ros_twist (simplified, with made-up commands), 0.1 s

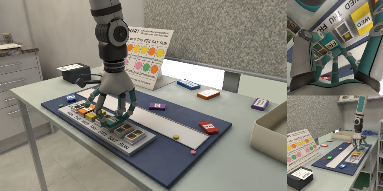R 476 23 62, 1 1 -100, 100 10 1, 49, tips 0 -52 147, 111 -36 130, 13 18 147, -13 18 147, 7 2 133. Base. Camera 151 -469 383, 61 69 -40, 75 -66 -1

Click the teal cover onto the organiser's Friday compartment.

twist: {linear: {x: 0.004, y: -0.002, z: -0.031}, angular: {x: 0.00, y: 0.00, z: 0.00}}
gripper: {position: 0.034}
thumb: {thumb_x: 0.000, thumb_y: 0.000, thumb_z: 0.000}
index: {index_x: 0.000, index_y: 0.000, index_z: 0.000}
middle: {middle_x: 0.000, middle_y: 0.000, middle_z: 0.000}
ring: {ring_x: 0.000, ring_y: 0.000, ring_z: 0.000}
little: {little_x: 0.000, little_y: 0.000, little_z: 0.000}
cmd_vel: {linear: {x: 0.000, y: 0.000}, angular: {z: 0.00}}
